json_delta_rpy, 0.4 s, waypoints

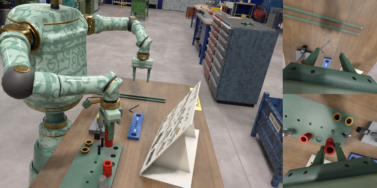R 439 -233 118, 0 0 -100, -69 72 -1, 32. L 382 269 164, 1 -1 -100, 97 25 0, 66. Base. Camera 786 -957 663, -28 87 -42, 94 34 9

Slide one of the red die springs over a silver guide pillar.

{"right": {"position": {"x": -77.2, "y": 104.8, "z": 68.4}, "rotation": {"roll": -0.4, "pitch": 0.3, "yaw": 0.0}, "grip": 0.00}}
